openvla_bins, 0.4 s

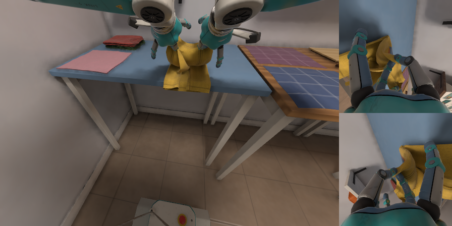R 135 -233 378, 14 -22 97, -89 40 22, 0, tips 0 -3 123, 76 0 121, 0 10 121, -76 0 122. L 3 -246 392, 14 -21 97, -58 -81 -10, 0, tips 0 5 124, 76 0 122, 0 -9 122, -76 0 122. Base. Head 9 46. Camera 1031, 0 -70 -72

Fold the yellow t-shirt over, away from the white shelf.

126 151 127 140 130 124 0 128 128 128 128 128 128 128 128 128 128 128 128 126 151 129 145 123 151 0 128 128 128 128 128 128 128 128 128 128 128 128 128 128 128 128 128
